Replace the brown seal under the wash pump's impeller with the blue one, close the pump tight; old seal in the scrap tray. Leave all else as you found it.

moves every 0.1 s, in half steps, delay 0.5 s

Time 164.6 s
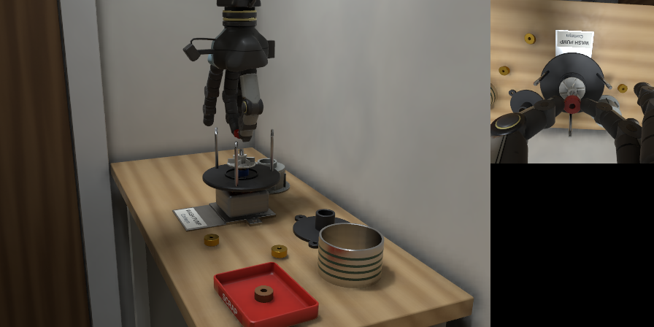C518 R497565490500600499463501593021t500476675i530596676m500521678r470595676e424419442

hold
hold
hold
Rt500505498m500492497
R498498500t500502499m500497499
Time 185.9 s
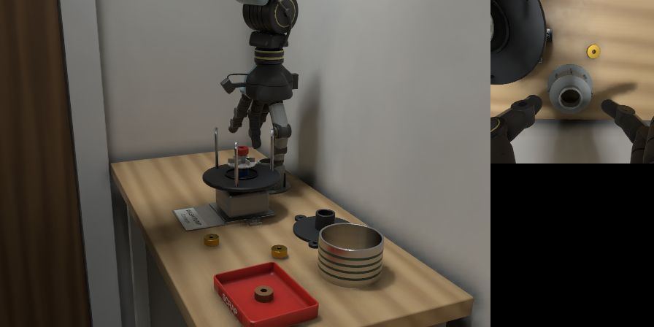C518 R510585525498600504463496593087t500443676i530622659m500554678r470624657e446439462

Rt500502500i500502498m500498500
Rt500505500m500495500
hold
Rt500505500i500503497m500495500
Rt500505500m500495500
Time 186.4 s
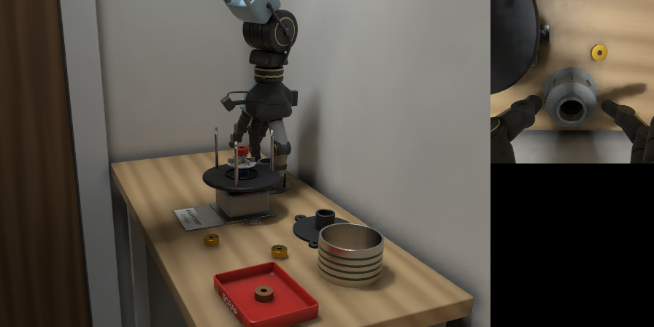C518 R510592525498600504463496593087t500443676i530622659m500554678r470624657e450443465

Rt500505500m500495500
Rt500500501m500499500
Rt500504500i500503497m500493500r500499501
Rt500508499i500499501m500486498r500495504
Rt500513498i500495504m500481497r500493506
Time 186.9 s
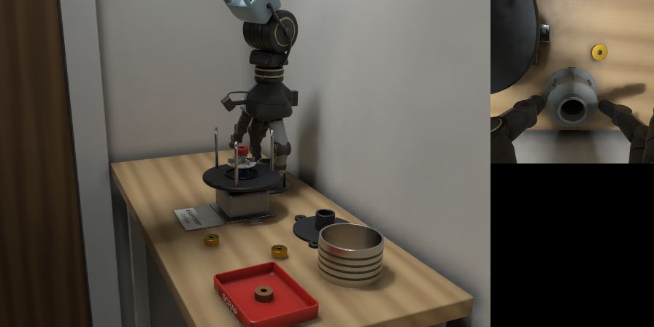C518 R511592525498600504463496593079t500447676i530621660m500550678r470624657e450443465

Ri500493506r500492506
Rt500514498i500492506m500481497r500492506
Ri500493505r500492506
Ri500495503r500492505
Ri500498501r500492505
R500496500r500492505
R500472500r500492505
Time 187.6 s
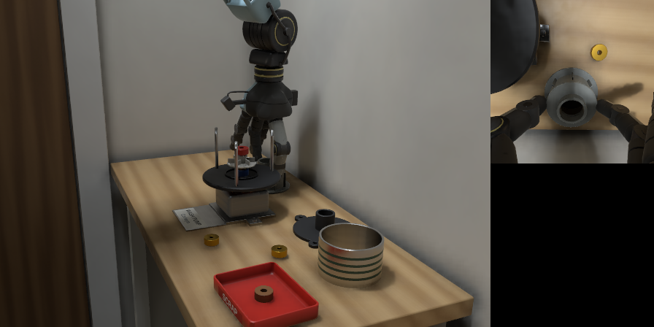C518 R511592525499600504463496593070t500451676i530616665m500545678r470617663e450443465

R500440500r500492504
R498414498r500491504
R497402493
R495400483
R490404472
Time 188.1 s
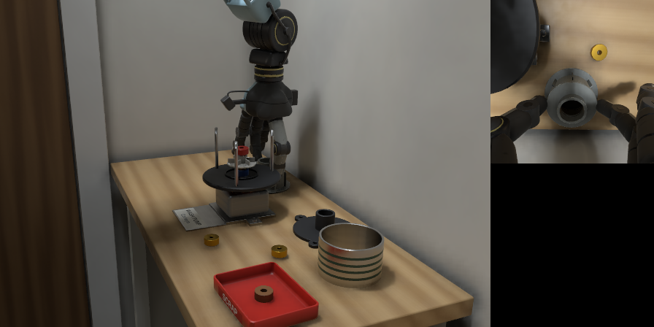C518 R511591525498600504463496593070t500452675i530603673m500545678r470605671e450443465

R485412459
R479418446e444454458
R473430433
R470444424
R470462414
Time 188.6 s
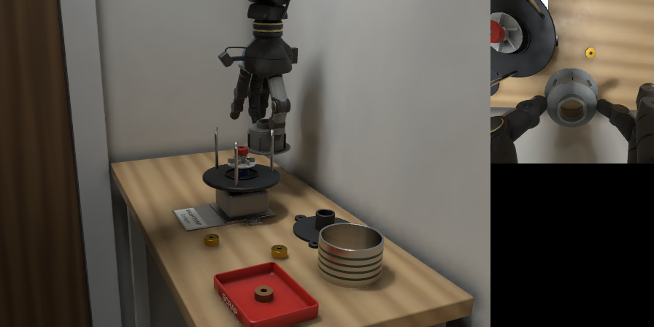C518 R510567522499600504463496593070t500452675i530603673m500545678r470595675e441433457

R468478412
R472500424
R479520444
R488520472
hold
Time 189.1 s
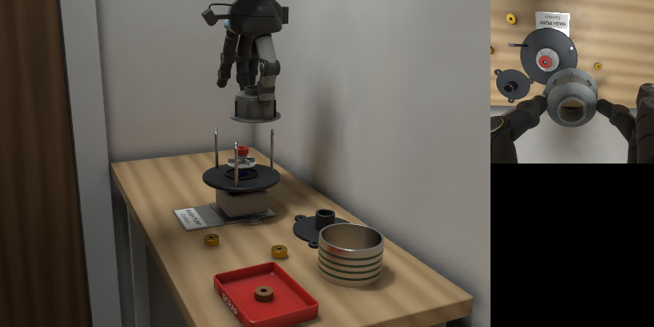C518 R504550508499600505463495593070t500452675i530603673m500545678r470595675e425420444

hold
hold
R500518498
R501538496
R502552498
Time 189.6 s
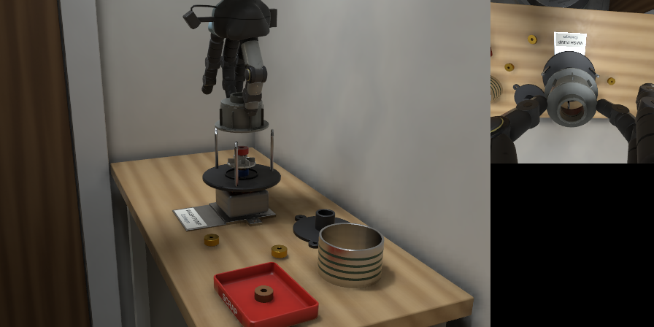C518 R497550490499600504463495593070t500452675i530603673m500545678r470595675e417415436

R500556498
R498558500
R500556500
R500550500
R500540500
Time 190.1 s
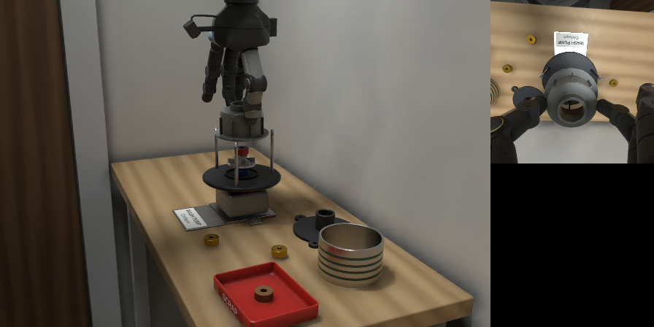C518 R497554490498600504463496593070t500452675i530603673m500545678r470595675e419416437

R500528500
R500518500
hold
hold
R500504500t500509499i500504498m500485498
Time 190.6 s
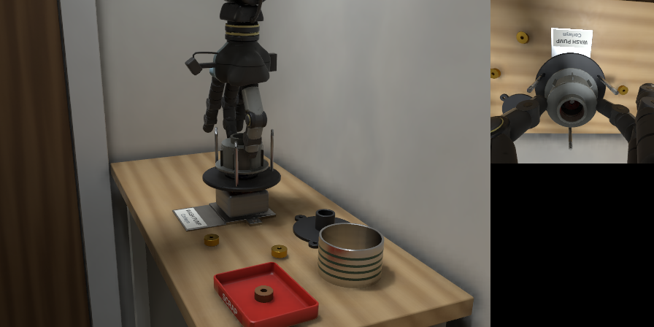C518 R497570490498600504463496593070t500452675i530603673m500545678r470595675e428421441

Rt500503500i500501499m500495500
Rt500499500i500500499m500501500
Ri500499501
Rt500499500i500496503
Rt500499500i500498502m500500499
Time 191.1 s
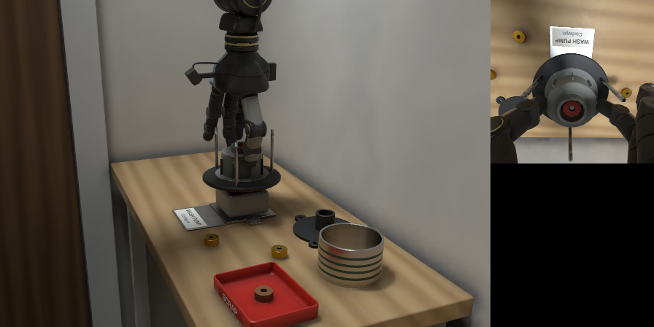C518 R497573490499600504463496593070t500452675i530603673m500545678r470595675e430422442

Rt500497500i500502499m500502500r500504498
R500502500500498500500t500493500i500510493m500506500r500512494
Rt500491500i500513491m500508500r500519489
R500500500500500500500i500516488m500505500r500517490
Rt500499500m500500501r500513491
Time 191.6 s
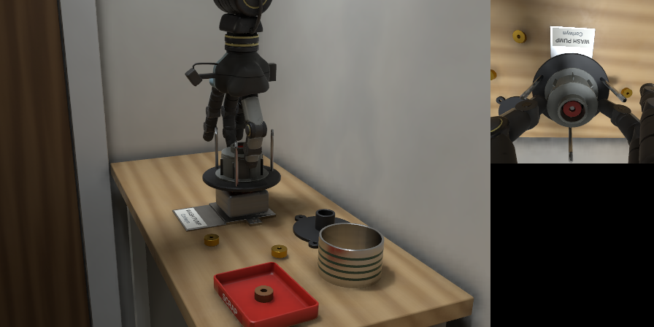C518 R498574490499600504463496593074t500450675i530603674m500548678r470595675e430422442

R500476500t500499500i500510493m500502500r500510493
R500446498t500496500m500505500r500508494
R509428485t500492501i500505496m500509500r500506495
R521426469i500506494r500504497
R539448448
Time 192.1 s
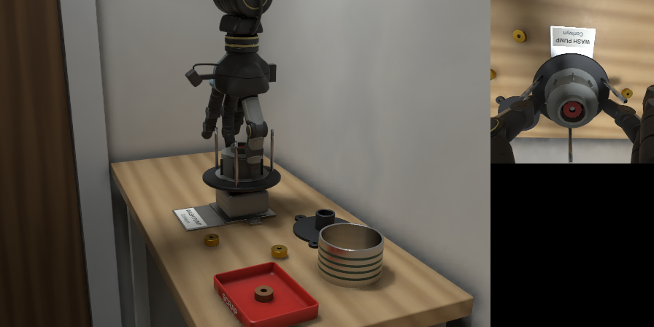C518 R498574490499600503462496593088t500443675i530610669m500555678r470612667e430422442

R550474429
R558496420i500502498
R558508416
R558514416
R558518418
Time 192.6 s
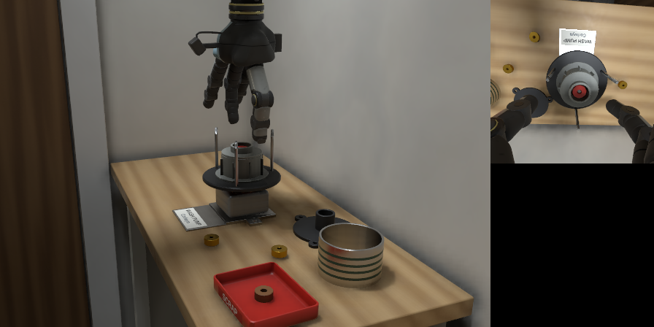C518 R500560487499600504462496593101t500437676i530621660m500561678r470623658e423418437

R558522420
R556526422
R554532422
R556536422
R553542426
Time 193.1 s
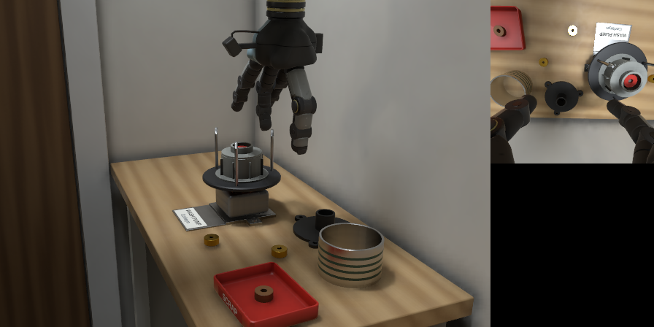C518 R516559463498600504462496593104t500435676i530624657m500563678r470625657e429419430

R550550431
R537556447
R522558465
R511540484
hold
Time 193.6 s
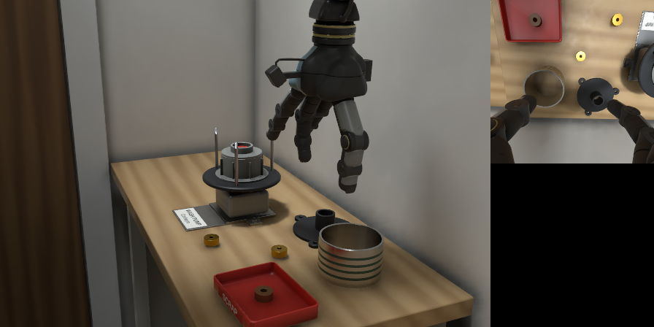C518 R530566444498600504462496593104t500435676i530624657m500563678r470625657e441426424

hold
hold
R500522502
R500544502
R500550502e527522511
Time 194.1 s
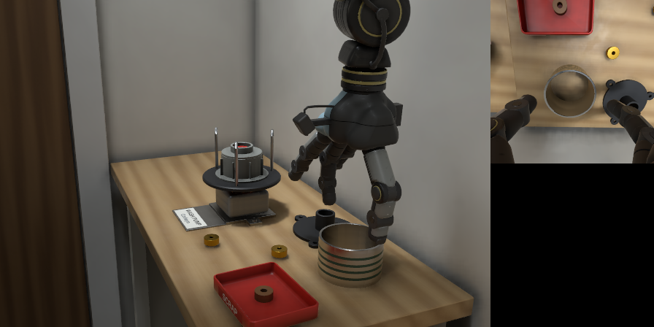C518 R539580432498600504462496593104t500435676i530624657m500563678r470625657e453434419

R500542500
R500524500
hold
hold
Rt500502500m500499500
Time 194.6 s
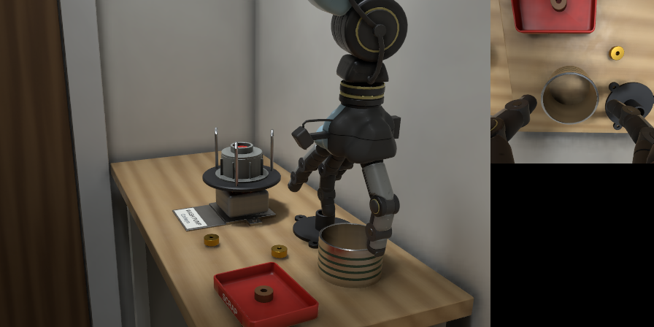C518 R539586432499600504463496593104t500435676i530624657m500563678r470625657e456436419

Rt500505500m500496500
hold
Rm500495500
Rt500498500m500495500
Rm500495500
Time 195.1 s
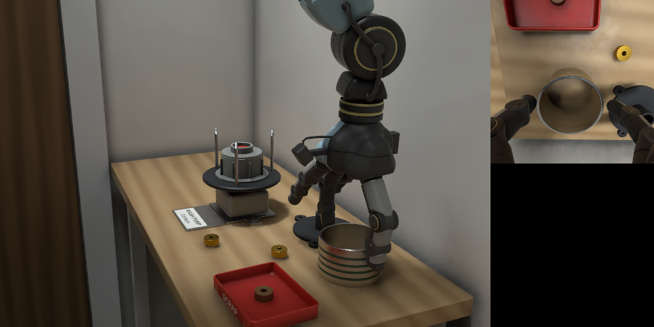C518 R539590432499600504463496593104t500435676i530624657m500563678r470625657e459438420

Rm500495500
Rm500495500
Rt500502500m500499500
Rt500506500i500499502m500494500r500499501
Rt500512500i500496503m500486499r500496504
Rt500517499i500493506m500477497r500492507
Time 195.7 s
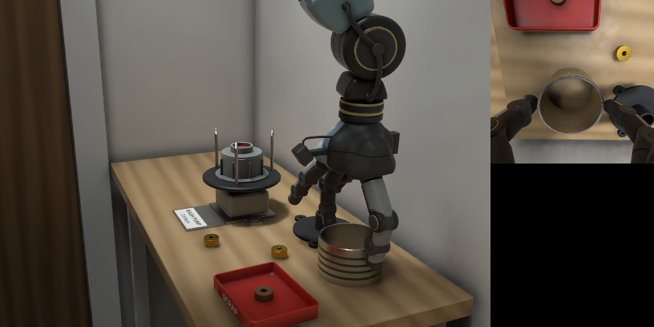C518 R539590432499600504462496593095t500438676i530624657m500557678r470625657e459438420

Ri500492506m500477497r500491507
Rt500518499i500492506m500475497r500492506
Ri500492506r500492506
Ri500492505r500492505
Ri500492505r500492505
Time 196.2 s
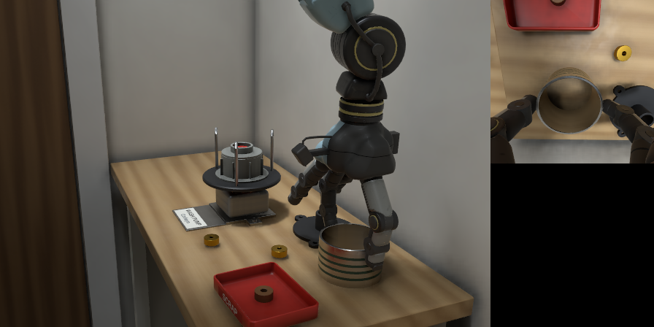C518 R539590432499600504462496593091t500438676i530624658m500553678r470624658e459438420

R498494500i500492505r500493504
R495470503i500492505r500493504
R492440511i500492504r500493504
R481420527i500492504r500494503
R468418543i500493504r500496502
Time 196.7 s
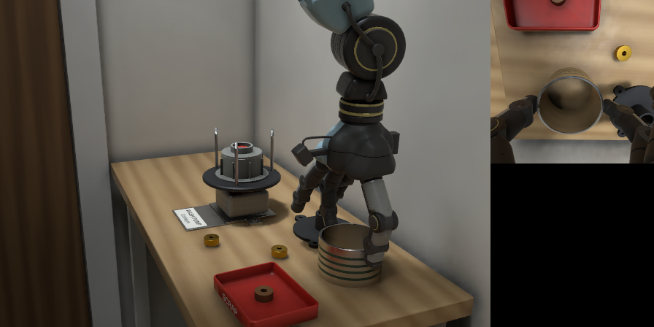C518 R539590432499600504462496593089t500440676i530613666m500552678r470612667e459438420

R460424556
R457430562r500497501
R455436565
R452440567
R452444571t500516499r500498501
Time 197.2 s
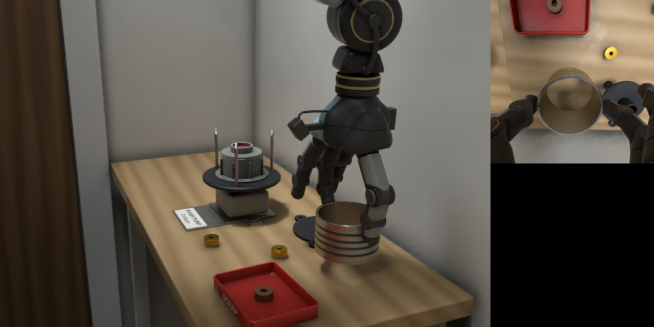C518 R537580435499600504462496593089t500440676i530599673m500552678r470600674e452433421

R449448573
R449450573
R447452574
R445458576
R444464578
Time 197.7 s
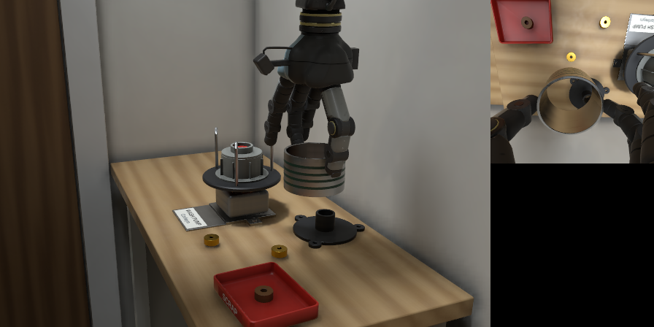C518 R525561451499600503462497593089t500440676i530595676m500553678r470596676e435422426

R446472580
R446482578
R455504563
R468524543
R484524522
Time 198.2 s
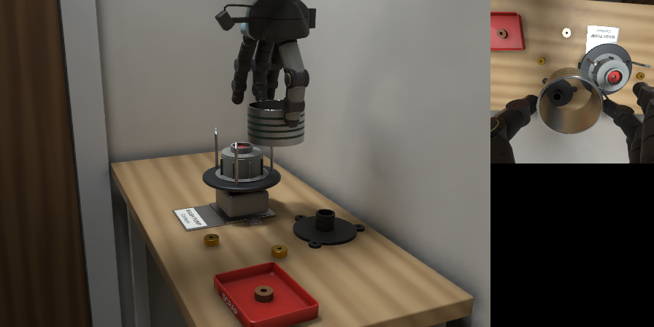C518 R511548472499600503463497593089t500440676i530595676m500553678r470594677e421416431

hold
hold
hold
R502516502
R500534502
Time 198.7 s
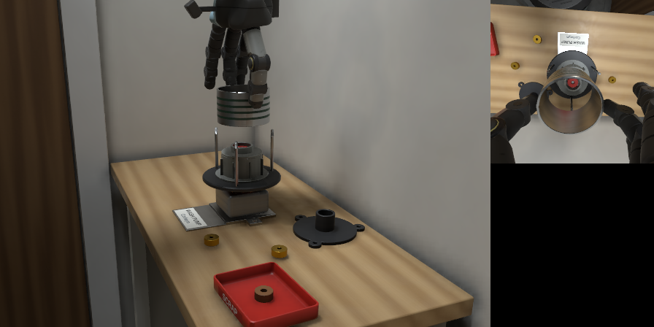C518 R498546489499600503463497593089t500440676i530595676m500553678r470594677e416415435

R500548500
R500552500
R500546500
R500536500
R500524500
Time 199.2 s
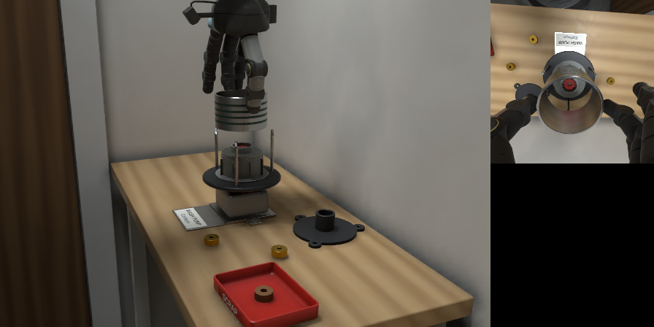C518 R497549491499600504463496593089t500440676i530595676m500553678r470594677e418415436

R498518500
R500520500
R500526500
R500530498
R500528498
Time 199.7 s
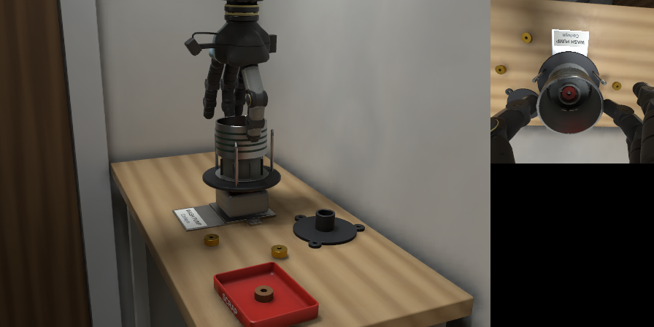C518 R497562491499600503462496593089t500440676i530595676m500553678r470594677e424418439

R500516500
hold
hold
R500500500
Rt500512500m500481498
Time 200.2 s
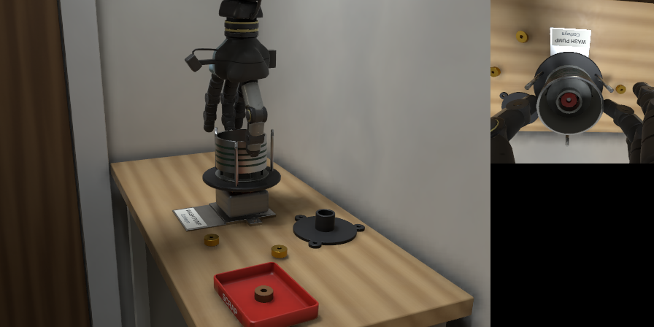C518 R497569491499600503463496593089t500440676i530595676m500553678r470594677e428421441

R500502500t500504500m500493500
R500504500t500499500m500501500
hold
Rm500501500
Rt500499500
Rm500501500
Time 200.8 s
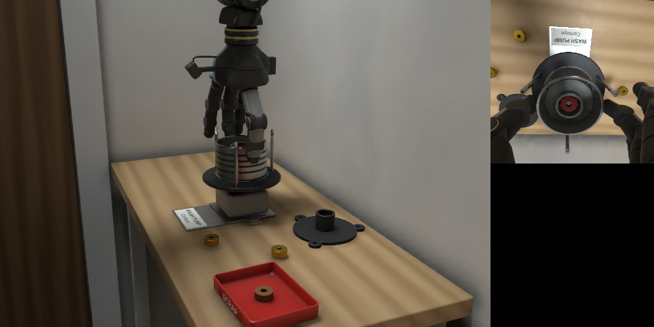C518 R497571491499600504462496593089t500440676i530595676m500553678r470594677e429421441

R500494498
R500466498
R507438495500504500500
R536434478500510500500t500501500m500499500
R568452457500514502500t500489500i500530480m500498500r500530480
R588474444500516502500t500493500m500495500
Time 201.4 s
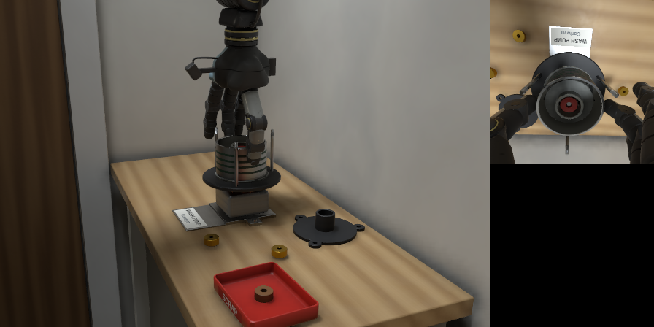C518 R497571491499600504462496593093t500438676i530595676m500555678r470594677e429421441

R593490440500516500500t500497500i500524483m500492500r500525483
R593502442500518500500t500504500m500490500
R591516442500518500500t500505500m500489500
R584538447500516500500t500508500m500488500e558534504
R568558457500514498500t500510500m500488500e560538508
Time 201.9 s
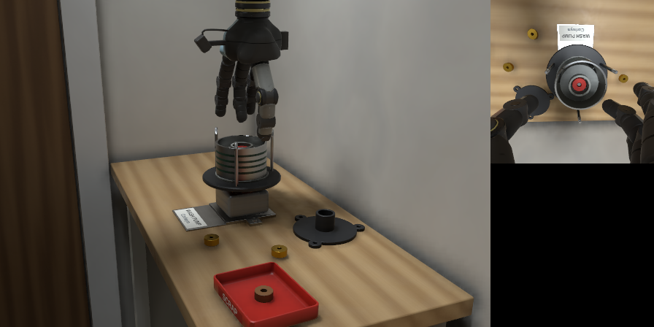C518 R502559488499600504467496594094t500438676i530596676m500556678r470595676e426419437

R538582478498510498500t500512500m500495500e555540509
R512598492t500512500m500495500e551540512
R498598500500500498500t500511500m500497500e544536513
R498582502t500511500
R498546502t500511500m500498500
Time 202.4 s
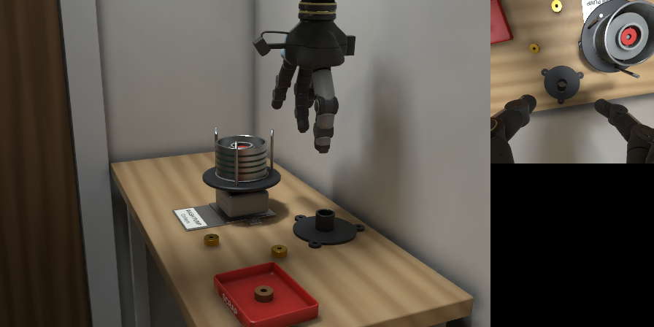C518 R529561471498600504484495599083t500435676i530624657m500542678r470625657e440426435

R498514502t500512500
Rt500503500m500498500
Rt500503499i500498502m500493498r500498502
R500504500t500502500i500501500m500500499r500500499
R500522500t500506500m500502500
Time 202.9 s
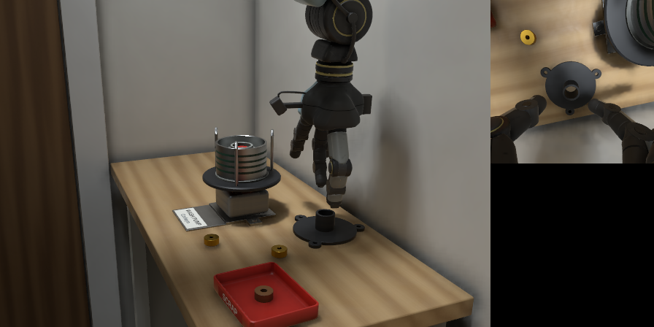C518 R535585467499600504488496599059t500451676i530624657m500534678r470625657e454437438

R500542500t500505500r500500499
R500550500t500503499i500499501m500496500r500502498
R498542500t500509497i500497502m500485496r500501499
R498524500t500501500i500501499m500501500r500505496
hold
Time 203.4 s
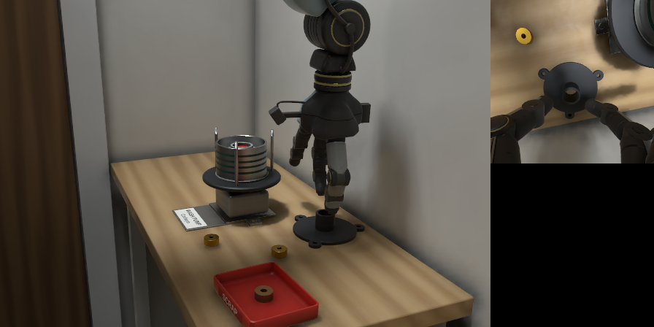C518 R534587468499600504488496599046t500460676i530624657m500529677r470624657e455437438

Rr500505496
Rt500500501m500500501r500503497
Rt500505500m500496500r500502498
Rt500505500m500496500
Rt500505500m500496500
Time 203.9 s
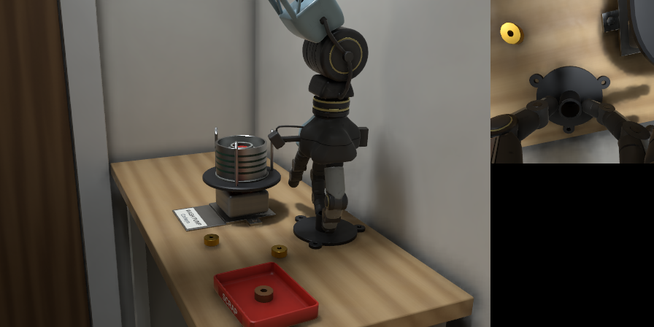C518 R534597468499600504488496599034t500467675i530622659m500524676r470619662e460442439

Rt500505500m500496500
Rt500505500m500496500
Rt500502500m500496500
Rt500504499i500499501m500494499r500499500
Rt500511496i500496504m500483494r500494505
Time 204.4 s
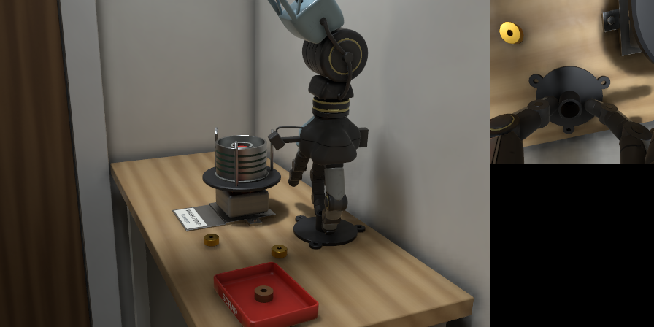C518 R534597468499600504488496599036t500468676i530624657m500528678r470624657e460442439

Rt500518493i500493506m500474489r500493506
Rt500519493i500492507m500472488r500492506
Rt500519493i500490507r500492506
Ri500493505m500472489r500492506
Ri500494504r500492505
Ri500492505r500492505
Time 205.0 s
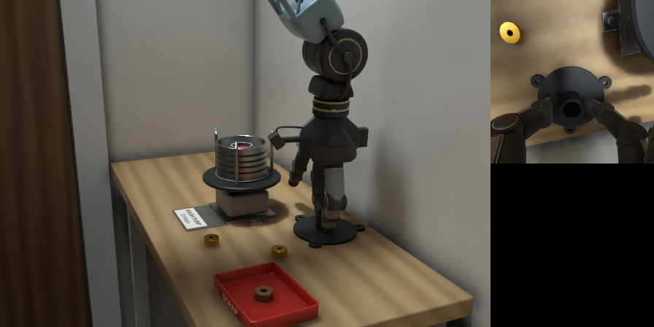C518 R534597468499600504488496599028t500473676i530623659m500524678r470621660e460442439

R500494500r500492505
R500470500i500494504r500492505
R500440500i500495503r500492504
R498414500r500493503
R500404500i500499500r500495502
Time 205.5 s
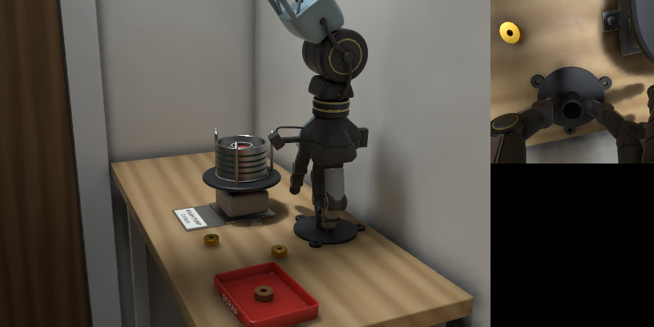C518 R534597468499600504488496599027t500473675i530610669m500524677r470609669e460442439

R500400500i500499500r500496502
R498402502500498502500
R480410513500494502500i500497501
R457422527500488500500i500496502
R437438540498486500500
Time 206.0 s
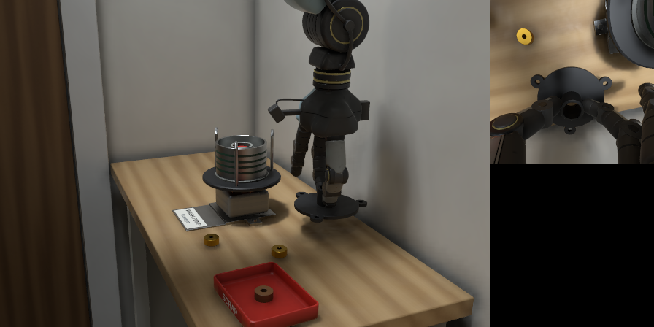C518 R534583468500600504488496599027t500473675i530601674m500524677r470597675e454437438

R425450546498486500500i500496502
R421462548500486502500
R419468547500484502500
R418476551500484502500
R420486552500486502500
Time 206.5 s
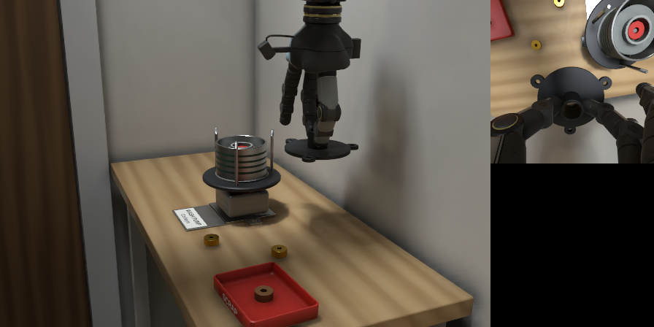C518 R530561470499600504483496598027t500473675i530599675m500524677r470594677e440426434

R434508542500488502500
R453526529502490502500
R477522514
R493506503500498500500
hold
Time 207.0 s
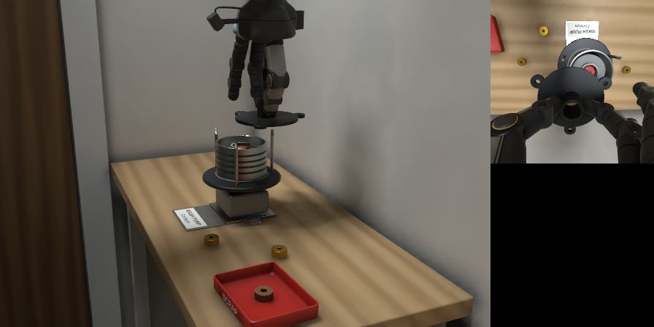C518 R508550484499600503470497595027t500473675i530595676m500524677r470594677e423417435

hold
R498508500500502500500
R496514499
R498516500500502500500
R500516500
